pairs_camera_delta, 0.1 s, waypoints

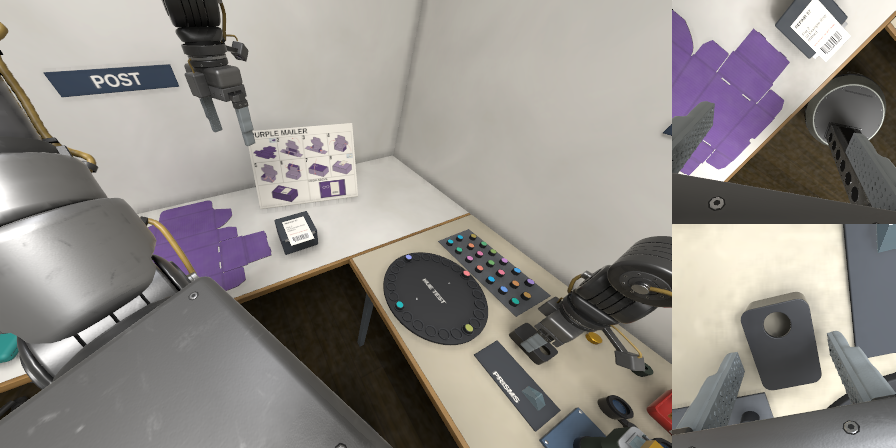R 479 269 528, 0 72 69, -91 28 -29, 70. L -228 -201 491, 0 72 69, 80 42 -44, 110. Base. Head 37 44. Camera 1464, 0 -72 -69

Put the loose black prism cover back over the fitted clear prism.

R: position x=+0 y=+20 z=+19 rotation rx=+0.0 ry=-0.1 rz=+0.3 | L: position x=+0 y=+0 z=+0 | base forward=+0 left=+0 turn_left=+0.0
